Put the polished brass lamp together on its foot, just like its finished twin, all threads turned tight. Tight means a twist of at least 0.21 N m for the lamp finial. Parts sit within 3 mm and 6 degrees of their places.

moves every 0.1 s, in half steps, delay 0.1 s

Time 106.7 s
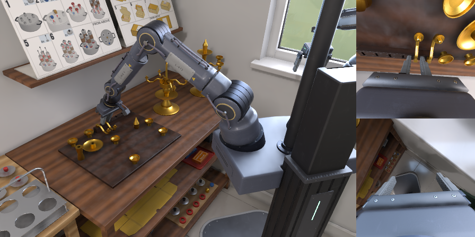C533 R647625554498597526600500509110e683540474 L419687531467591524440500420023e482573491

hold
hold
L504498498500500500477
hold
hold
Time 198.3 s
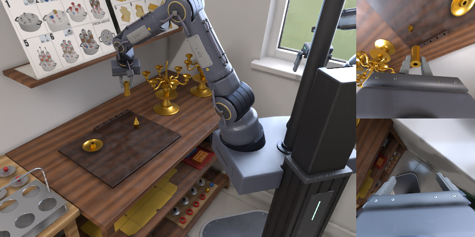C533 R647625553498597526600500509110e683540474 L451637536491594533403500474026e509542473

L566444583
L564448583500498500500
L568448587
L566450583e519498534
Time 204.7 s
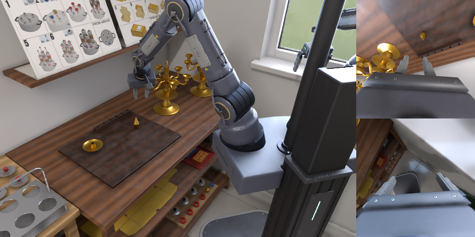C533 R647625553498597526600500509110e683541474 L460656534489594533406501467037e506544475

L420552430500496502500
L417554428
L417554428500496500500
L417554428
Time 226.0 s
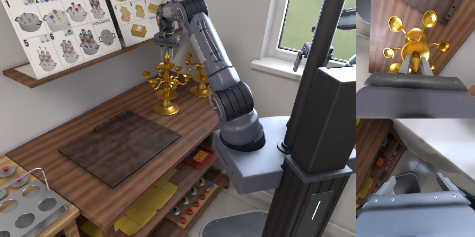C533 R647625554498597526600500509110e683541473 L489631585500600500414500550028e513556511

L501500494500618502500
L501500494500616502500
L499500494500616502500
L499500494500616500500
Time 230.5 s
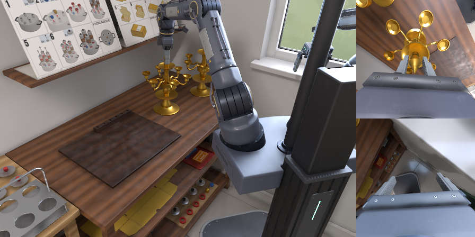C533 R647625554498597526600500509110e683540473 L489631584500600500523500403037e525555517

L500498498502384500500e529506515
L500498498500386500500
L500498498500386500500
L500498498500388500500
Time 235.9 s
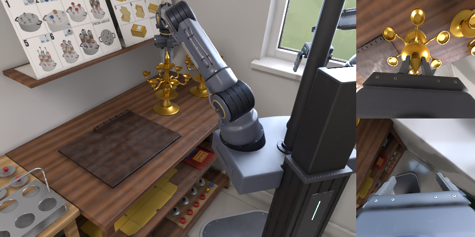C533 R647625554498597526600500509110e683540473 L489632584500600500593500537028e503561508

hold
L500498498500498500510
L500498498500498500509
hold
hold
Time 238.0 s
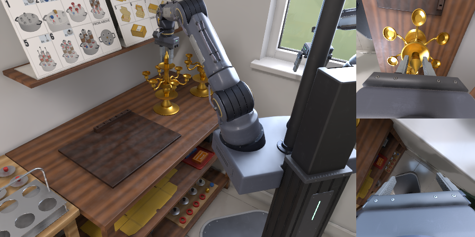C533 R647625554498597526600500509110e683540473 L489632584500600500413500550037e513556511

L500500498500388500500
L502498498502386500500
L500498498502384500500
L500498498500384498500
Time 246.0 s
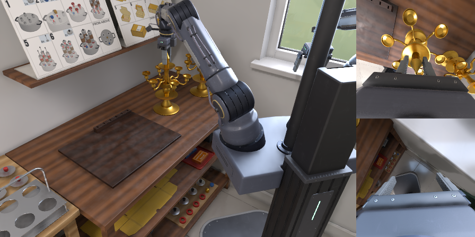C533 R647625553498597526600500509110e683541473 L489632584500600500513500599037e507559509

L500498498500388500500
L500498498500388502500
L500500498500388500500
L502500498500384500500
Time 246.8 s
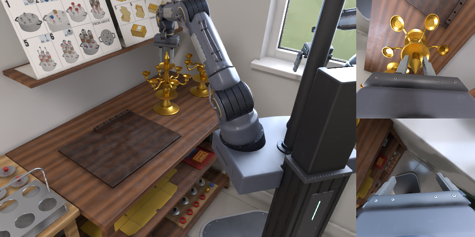C533 R647625554498597526600500509110e683540473 L489632584500600500400500500037e516555513

L500498498500388500500
L500500498500388500500
L500500498502386500500
L500498498502386500500
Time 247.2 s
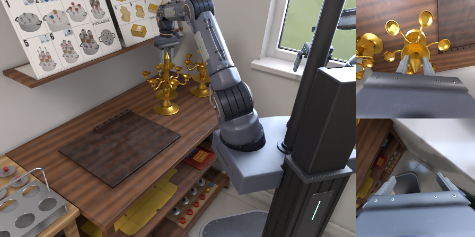C533 R647625554498597526600500509110e683540473 L489632584500600500433500425037e521555515

L502498498500384500500
L502498498500386500500
L500498498500388500500
L500498498500386500500
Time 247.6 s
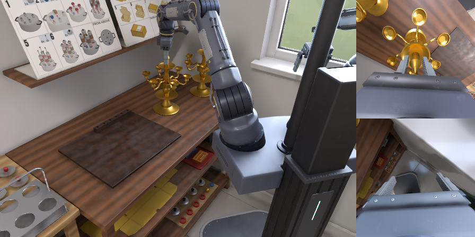C533 R647625554498597526600500509110e683540473 L489632584500600500512500401037e525555517

L500498498502384500500
L500498498502384500500
L500500498500386500500
L500500498500384500500
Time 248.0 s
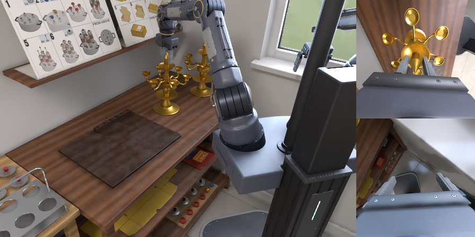C533 R647625554498597526600500509110e683540473 L489632584500600500576500435037e529555519

L500498498500388500500
L500498496500402500500
L500498498502414500500
L500500498502440500500
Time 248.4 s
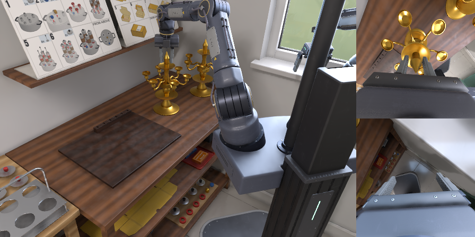C533 R647625554498597526600500509110e683540473 L489632584500600500598500518037e534557522

L500500498500462500494
L500498498500482500500
L500498498
hold
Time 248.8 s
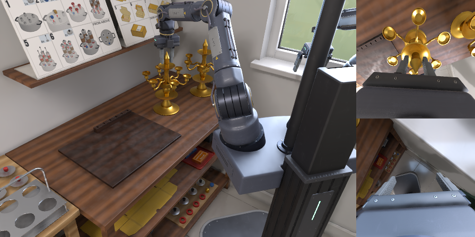C533 R647625554498597526600500509110e683540473 L489632584500600500591500542036e535557523

L500498498500502500494
hold
L500498498500500500494
hold
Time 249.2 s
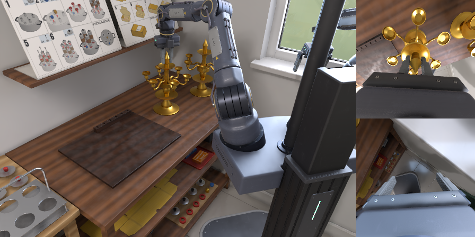C533 R647625554498597526600500509110e683540473 L489632584500600500591500542028e535557523

L500498498500502500494
L500498498500512500500
L500498498500526500500
L500498498500548500500
L500498498500572500500
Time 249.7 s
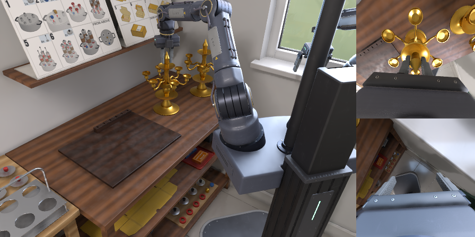C533 R647625554498597526600500509110e683540473 L489632584500600500597500523028e534557522

L500498498500592500500e487498493
L500498498500606500500
L500498498500612500500
L500498498500616500500
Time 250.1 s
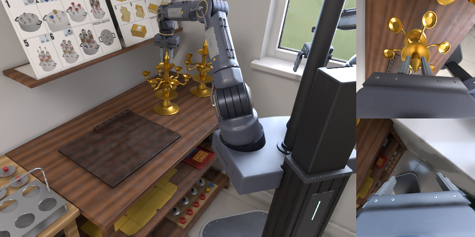C533 R647625554498597526600500509110e683541473 L489632584500600500592500460028e532556520

L500498498500616500500
L500498498500614500500
L502498498500614500500
L502498496500614500500
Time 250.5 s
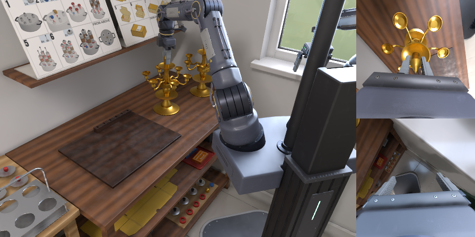C533 R647625554498597526600500509110e683541473 L488632584500600500519500402028e525555517

L502498496500614500500
L502498496500612500500
L502498496500616500500
L502498496500614500500
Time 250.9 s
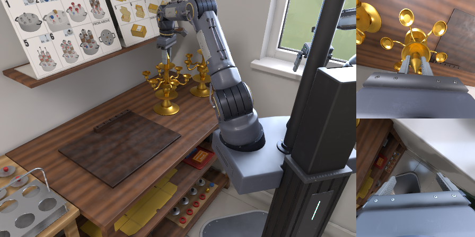C533 R647625554498597526600500509110e683541473 L488632584499600500448500415028e522555515

L502498496498616500500
L501498494498614500500
L501498494500612500500
L501498494500614500500
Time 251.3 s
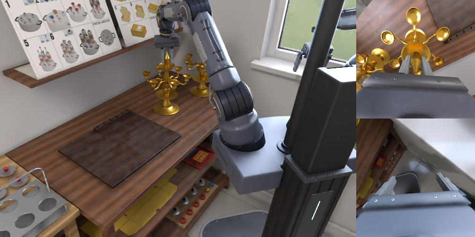C533 R647625554498597526600500509110e683541473 L489632584500600500401500483028e517556513

L501498494500614500500
L501498494498616502500
L499498494500616502500
L498498496500616500500
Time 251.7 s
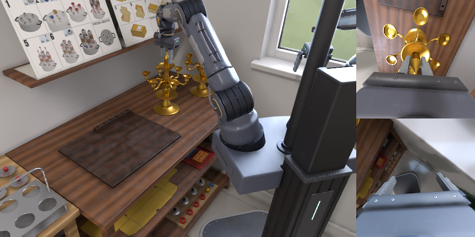C533 R647625554498597526600500509110e683541473 L489632584500600500422500563028e512557511

L498498496500614500500
L498498496500616502500
L498498496500616502500
L498498496500616500500
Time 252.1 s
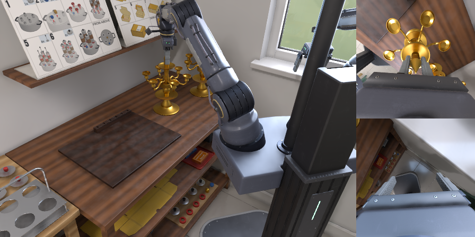C533 R647625554498597526600500509110e683541473 L489633584500600500507500600028e507558509

L498498496500612500500
L498498496500612500500
L498498498500600500500
L498498498500586500500
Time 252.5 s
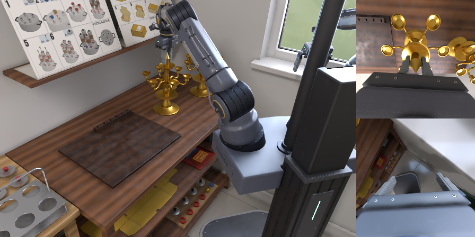C533 R647625554498597526600500509110e683541473 L489633584500600500577500564028e504560508

L498498498500560500500
L498498498500536500500
L498498498500518500500
hold
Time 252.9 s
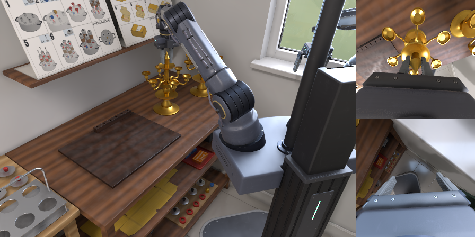C533 R647625554498597526600500509110e683541473 L489633584500600500593500537028e502561508

hold
L498498498500498500510
L498498498500498500509
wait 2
L500498498
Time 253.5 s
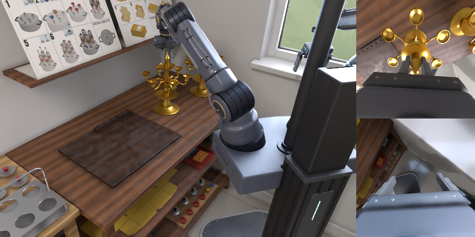C533 R647625554498597526600500509110e683541473 L489633584500600500593500536032e502561508

hold
L502500498500498500500
L502500498500488500500
L502498498500474500500
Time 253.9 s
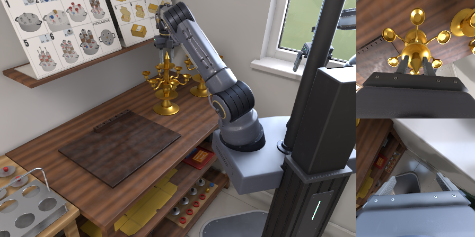C533 R647625554498597526600500509110e683541473 L488633584500600500592500540037e502561508

L502498498500450500500
L500498498500428500500
L500498498500418500500
L500498498500418502500
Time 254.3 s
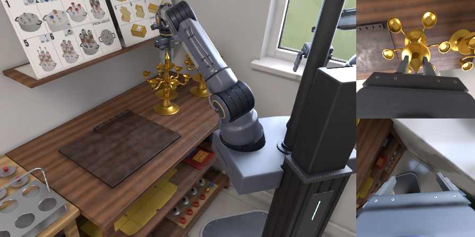C533 R647625554498597526600500509110e683541473 L488633584500600500563500578037e504560508

L500498498502438500500
L500498498502462500494
L500498498500482500500
hold
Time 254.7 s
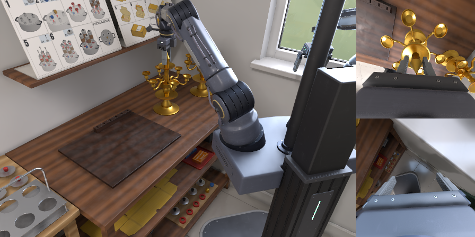C533 R647625553498597526600500509110e683541473 L489633584500600500535500594032e506559509

L500498498500500500494
hold
L500498496500500500494
hold
L500498496500500500494
L500498496500502500500
L500498496500512500500
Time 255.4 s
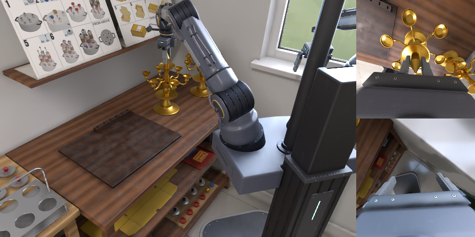C533 R647625554498597526600500509110e683541473 L489633584500600500535500594028e506559509

L500498496500528500500
L500498496500552500500
L500498496500574500500
L500498496500586500500
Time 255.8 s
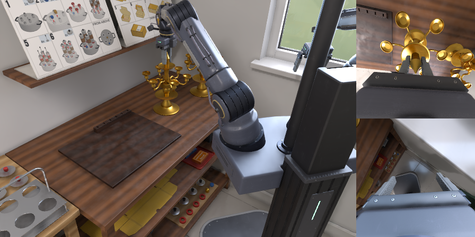C533 R647625554498597526600500509110e683541473 L489633584500600500559500581028e505560508

L500498496500582500500
L500498496500564502500
L500498496500542500504
L500498496500522500500
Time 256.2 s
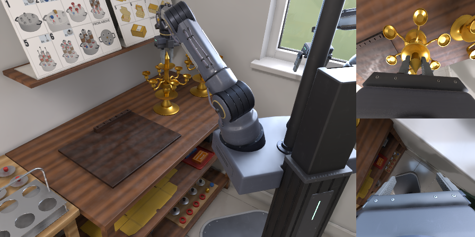C533 R647625553498597526600500509110e683541473 L489633584500600500591500541029e502561507

hold
hold
hold
L498498498500502500504
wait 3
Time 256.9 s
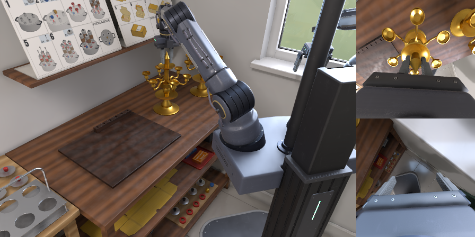C533 R647625554498597526600500509110e683541473 L489633584500600500593500538028e502561508

hold
hold
hold
hold
L500498498500502500512
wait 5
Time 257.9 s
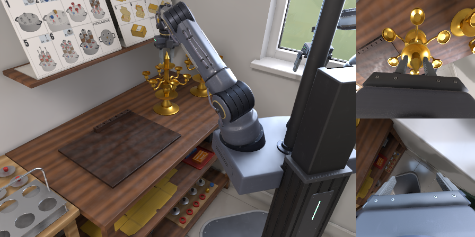C533 R647625554498597526600500509110e683541473 L489632584500600500593500537040e502561508

hold
L500498498
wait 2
L500486498
L502468498
L504444498
L508432497500500500520
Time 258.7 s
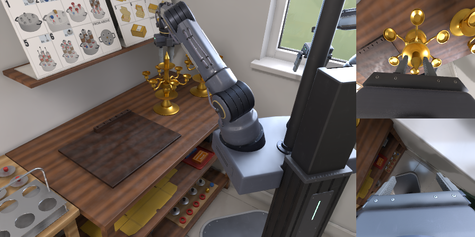C533 R647625554498597526600500509110e683541473 L489628584500600500593500537040e503560507

L521438494
L541456490
L570476485
L592486481
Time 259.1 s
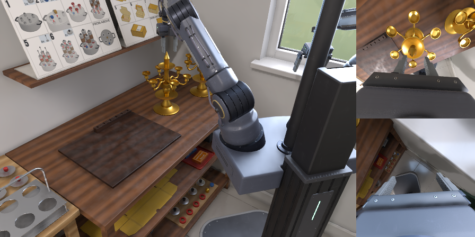C533 R647625554498597526600500509110e683541473 L495617583500600500593500537059e507555504

L606492480
L606492480
L604492480
L594492483
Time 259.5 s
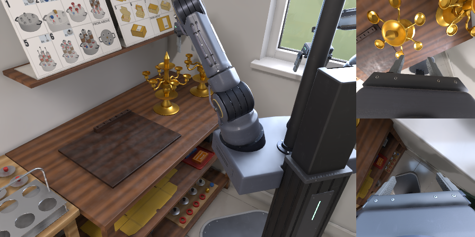C533 R647625554498597526600500509110e683541473 L517615579500600500593500537060e513549500

L570496487
L543496490
L519498494
hold
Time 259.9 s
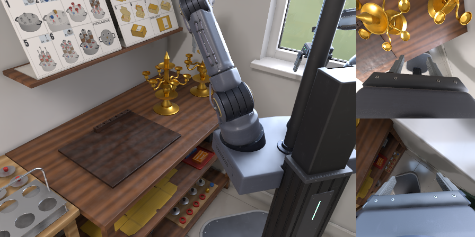C533 R647625554498597526600500509110e683541473 L530615577500600500593500537060e515547500

hold
hold
L500498498
hold
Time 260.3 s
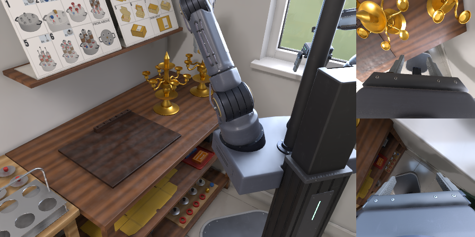C533 R647625554498597526600500509110e683541473 L530615576500600500593500537060e516547500

hold
hold
hold
hold
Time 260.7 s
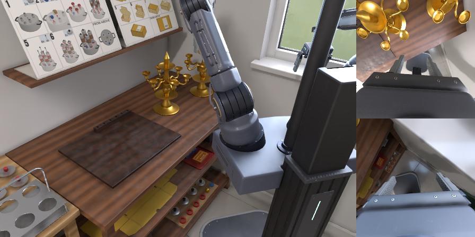C533 R647625554498597526600500509110e683541473 L531615577500600500593500537060e516547500

done
